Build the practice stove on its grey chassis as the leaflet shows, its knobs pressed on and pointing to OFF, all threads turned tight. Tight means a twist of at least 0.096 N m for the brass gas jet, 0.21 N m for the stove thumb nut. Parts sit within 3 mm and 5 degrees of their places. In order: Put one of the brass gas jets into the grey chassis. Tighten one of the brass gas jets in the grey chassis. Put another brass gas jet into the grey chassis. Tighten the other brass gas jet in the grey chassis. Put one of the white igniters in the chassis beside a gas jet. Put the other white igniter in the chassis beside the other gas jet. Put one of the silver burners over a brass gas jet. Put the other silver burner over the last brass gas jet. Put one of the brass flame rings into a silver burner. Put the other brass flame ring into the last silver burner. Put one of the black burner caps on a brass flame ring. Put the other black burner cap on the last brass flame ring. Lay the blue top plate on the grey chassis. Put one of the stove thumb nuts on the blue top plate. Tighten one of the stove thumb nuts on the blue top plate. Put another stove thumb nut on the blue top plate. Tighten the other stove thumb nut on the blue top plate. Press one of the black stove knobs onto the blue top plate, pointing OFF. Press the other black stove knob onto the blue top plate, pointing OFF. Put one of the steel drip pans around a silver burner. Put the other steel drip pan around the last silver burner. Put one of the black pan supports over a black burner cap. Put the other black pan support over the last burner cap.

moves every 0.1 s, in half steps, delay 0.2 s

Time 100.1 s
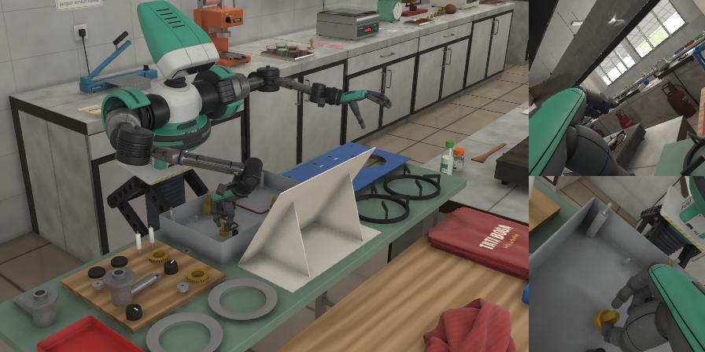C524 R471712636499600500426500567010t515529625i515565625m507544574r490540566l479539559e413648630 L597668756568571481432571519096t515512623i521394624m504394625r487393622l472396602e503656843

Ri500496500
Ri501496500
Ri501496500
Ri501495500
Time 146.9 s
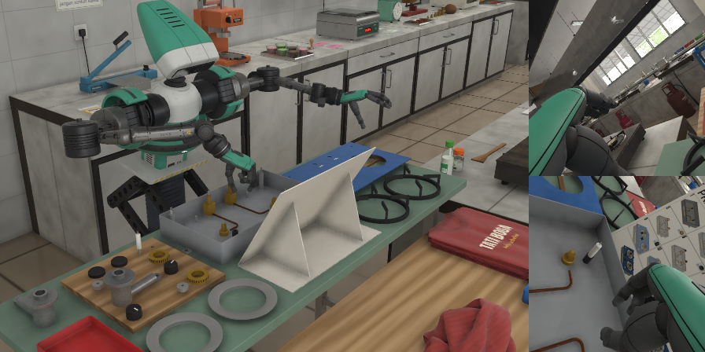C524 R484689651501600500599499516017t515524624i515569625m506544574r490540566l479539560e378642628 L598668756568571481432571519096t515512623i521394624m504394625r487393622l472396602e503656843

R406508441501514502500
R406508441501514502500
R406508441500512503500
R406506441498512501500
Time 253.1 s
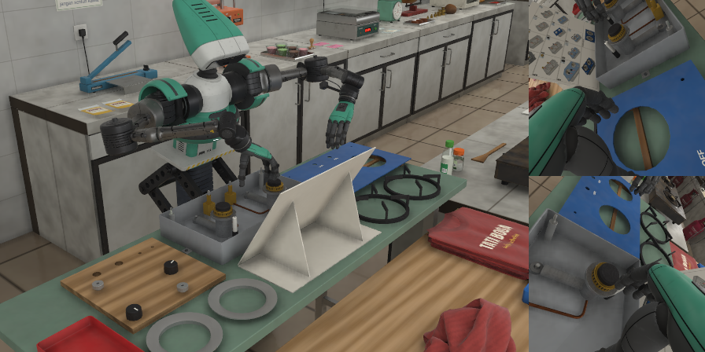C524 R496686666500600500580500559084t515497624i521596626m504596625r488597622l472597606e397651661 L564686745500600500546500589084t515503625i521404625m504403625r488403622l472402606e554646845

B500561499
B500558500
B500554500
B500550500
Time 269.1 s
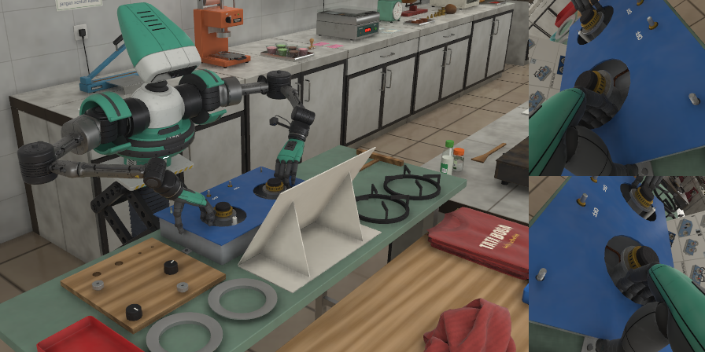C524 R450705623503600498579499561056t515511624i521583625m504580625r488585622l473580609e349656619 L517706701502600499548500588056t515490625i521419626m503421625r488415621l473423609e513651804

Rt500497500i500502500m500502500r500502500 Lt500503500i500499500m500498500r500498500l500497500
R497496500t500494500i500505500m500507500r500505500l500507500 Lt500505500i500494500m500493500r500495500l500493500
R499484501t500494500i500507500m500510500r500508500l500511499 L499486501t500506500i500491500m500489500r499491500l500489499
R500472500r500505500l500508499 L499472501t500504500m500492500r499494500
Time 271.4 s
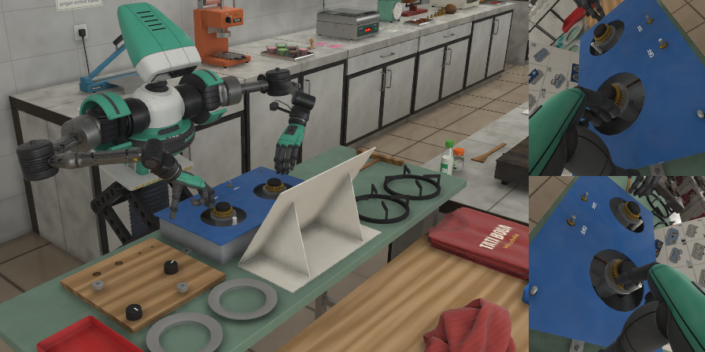C524 R449692623503600499580499561096t515488623i523605625m506605625r489540574l479536575e349654619 L517693702502600499548500588073t515497625i521409626m504409625r488409622l473409608e513649804

R499500487500502500500t500508502i500495501m500495500 L511496506497492500500
R501504465500508500500t500514502i500489501m500489500 L529488517493480504500
R500506443500512500500t500514501i500487500m500488500e504494499 L542482529487470506500
R501508429500516500500t500509500i500489500m500488500 L546482534484464506500
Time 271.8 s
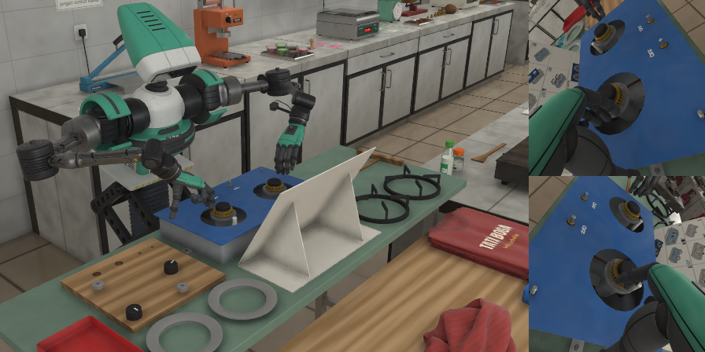C524 R449692622503600499580499560096t515489623i523604625m506605625r490540567l479539560e349654619 L518693702502600498546501589073t515497625i521409626m504409625r488409622l473409608e512649805

R502508421500518500500t500506500i500489500m500488500 L546482534486464505500
R502510415501518501500t500508500i500488500m500488500 L546484531486466505500
R501510411500518503500t500510500i500489500m500488500 L546482531484466503500
R502512412499520501500t500510500i500495500m500495500 L546482531484464501500
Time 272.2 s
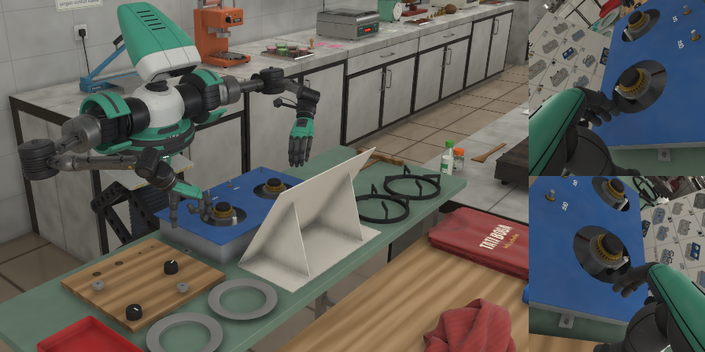C524 R450694608502600499586499551068t515505625i523587626m506588625r490540566l479539560e351653618 L527689708500599488523511597073t515497625i521409626m504409625r488409622l473409608e506650815

R500510414499520501500t500498500i500499500m500499500 L545482532484464501500
R500508414500518500500t500505499i500495499m500496499r500500499l500500499 L545482532484464501500e467510532
R502510412500518500500t500501500i500498500m500498500r500499500e536498492 L545482532485464498500e467514529
R503512414499520501500t500504500r500499500 L544482531485466498500
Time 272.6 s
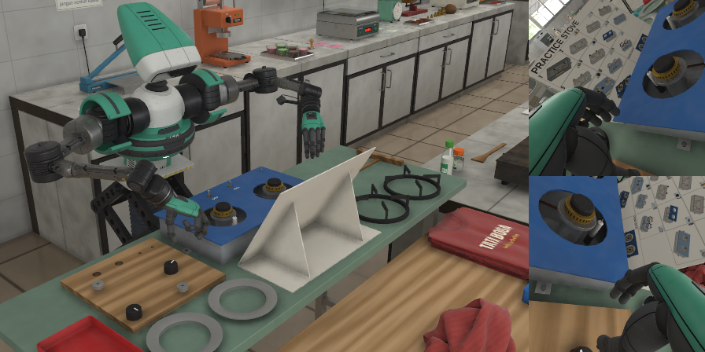C524 R450696589501600499592499539049t515514625i523578626m506579625r490540566l479539560e356654617 L537685714502597477498523597073t515497625i521409626m504409625r488409622l473409608e499652823

R502512418499518501500t500509499i500497500m500496499r500500499l500500499 L544480531485466498500
R500518428500516500500t500502500i500501500m500499500r500501500l501500500 L545484532486464496500
R500520441499514499500t500499500m500501500 L545482532486464494500
R502524458499512501500l500500501 L544484531486464494500
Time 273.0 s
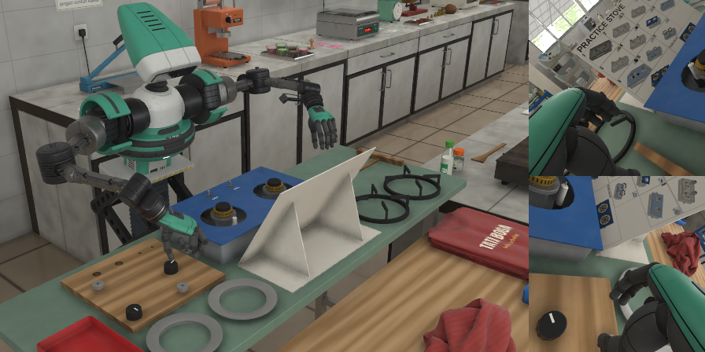C524 R450698571500600500596500526042t515518624i523575625m506576625r490540566l479539559e365655615 L547682720510594468474534590073t515497625i521409626m504409625r488409622l473409608e493654829

R500520476499508501500 L544482531485464492500
R499510490 L544482531486466491500
L542482529489466491500
L542482529489464491500e491508505
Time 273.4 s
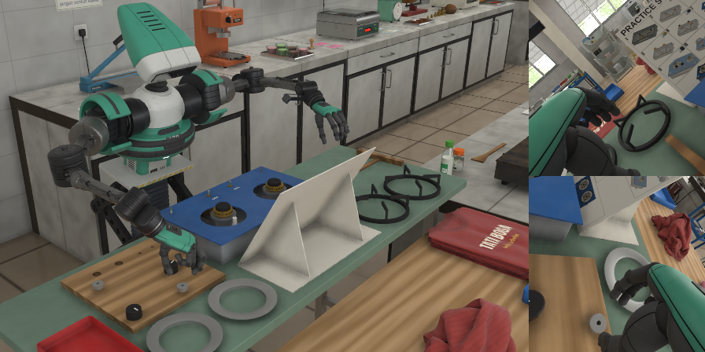C524 R451703562500600500598500519044t515518624i523576625m506576625r490540566l479539560e371656615 L556678726522590463455543579073t515497625i521409626m504409625r488409622l473409608e487655832

L544484528488464489500e494516505
L544484528489464488500e497514503
L544482528489464488500
L542484529491462487500
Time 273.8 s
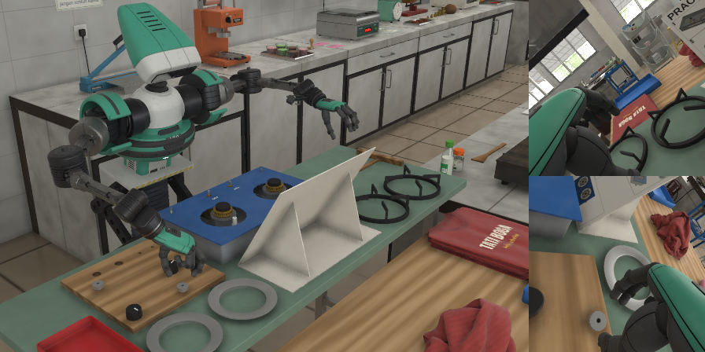C524 R450703561500600500598500518044t515517624i523576625m506576625r490540566l478539560e371656615 L567674732539584463439554559073t515497625i521409626m504409625r488409622l473409608e485656834

L544482528491462487500
L544482528492464485500
L542484526492466485500
L540484523495468486500
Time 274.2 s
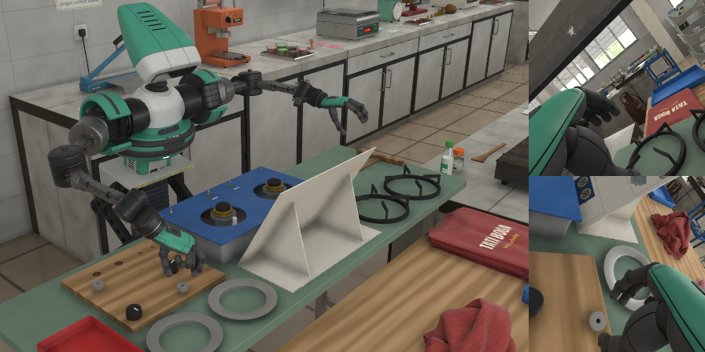C524 R451703561500600500598500518044t515517624i523576625m506576625r490540566l478539560e371656615 L577670738555578470432563537073t515497625i521409626m504409625r488409622l473409608e486658833

L529488517496476490500
L514494509
L503498503
hold
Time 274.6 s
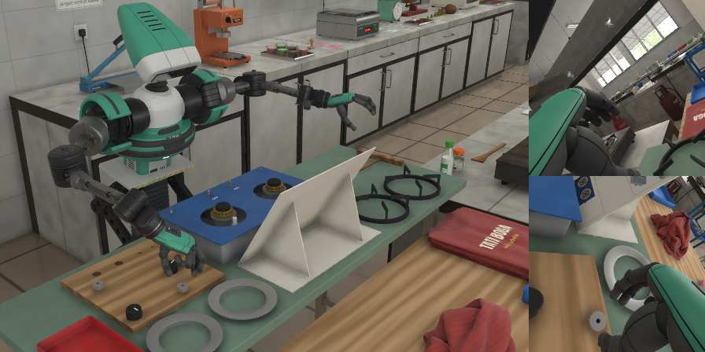C524 R451703561500600500598500518044t515517624i523576625m506576625r490540566l478539560e371656615 L585667743567571480432570520073t515497625i521409626m504409625r488409622l473409608e490657831

hold
R499518501
R499534501500502500500
R497538503
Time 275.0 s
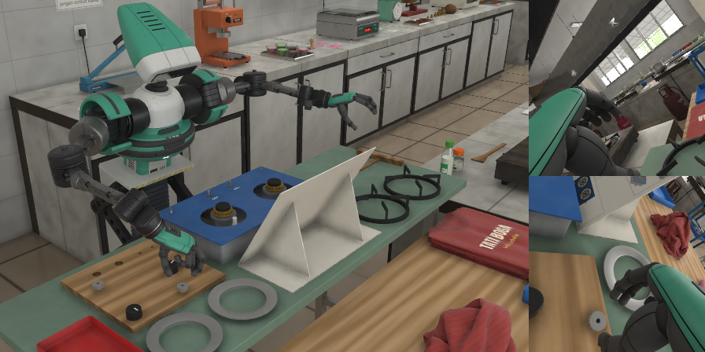C524 R450703561500600500598500518044t515517624i523576625m506576625r490540566l478539560e371656615 L586667744568571480432571519073t515497625i521409626m504409625r488409622l473409608e490657830

R499532501
R499528501
R500526500
R500516500
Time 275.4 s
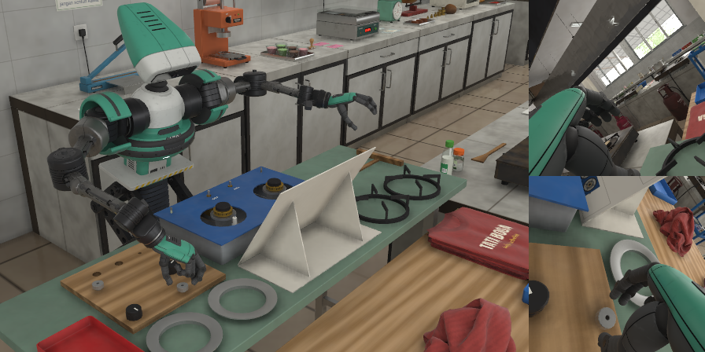C524 R450710562500600500599500517044t515517624i523576625m506576625r490540566l478539560e370659615 L586667744568571480432571519073t515497625i521409626m504409625r488409622l473409608e490657830

hold
hold
hold
Rt500506500i500495500m500495500
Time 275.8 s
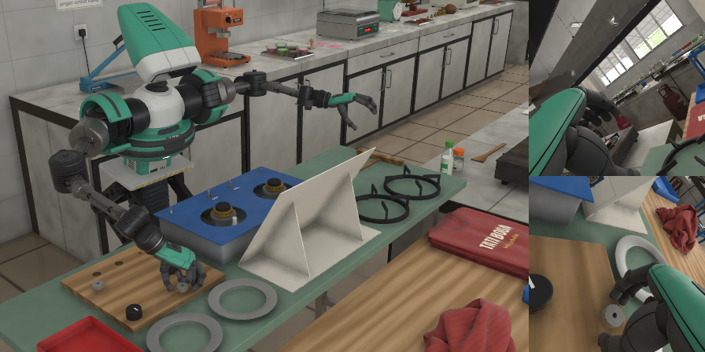C524 R450714562500600500599500517044t515517624i523576625m506576625r490540566l478539560e371660615 L586667744568571480432571519073t515497625i521409626m504409625r488409622l473409608e490657830

hold
Rt500505500i500495500m500495500
Rt500504500i500495500m500495500
Rt500504500i500495500m500495500
Rt500504500i500495500m500495500
